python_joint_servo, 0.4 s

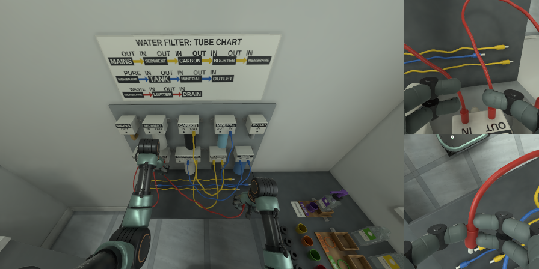R joints -5 -4 114 3 -105 -67, 398 -202 159, 6 12 -99, 38 92 14, 6, tips 0 -12 130, 12 10 130, -12 11 131. L joints 22 -5 95 -12 -107 -99, 553 235 238, 16 13 -98, 10 98 15, 22, tips 0 20 130, 12 -19 131, -12 -19 131. Torso joints 891. Base. Head 0 41. Camera 139 -9 861, 75 0 -66, 0 -100 -1
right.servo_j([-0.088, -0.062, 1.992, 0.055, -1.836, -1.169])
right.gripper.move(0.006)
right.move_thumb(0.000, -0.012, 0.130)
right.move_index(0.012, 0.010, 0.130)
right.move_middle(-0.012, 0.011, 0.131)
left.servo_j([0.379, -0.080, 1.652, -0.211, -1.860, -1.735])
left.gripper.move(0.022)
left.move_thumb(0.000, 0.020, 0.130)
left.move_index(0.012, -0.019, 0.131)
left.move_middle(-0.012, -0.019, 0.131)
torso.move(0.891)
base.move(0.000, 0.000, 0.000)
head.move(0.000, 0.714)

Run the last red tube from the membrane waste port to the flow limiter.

right.servo_j([-0.089, -0.068, 1.993, 0.049, -1.837, -1.172])
right.gripper.move(0.000)
right.move_thumb(0.000, 0.005, 0.118)
right.move_index(0.012, -0.004, 0.123)
right.move_middle(-0.012, -0.005, 0.122)
left.servo_j([0.378, -0.075, 1.653, -0.205, -1.860, -1.734])
base.move(-0.006, 0.088, -0.001)
head.move(0.001, 0.716)
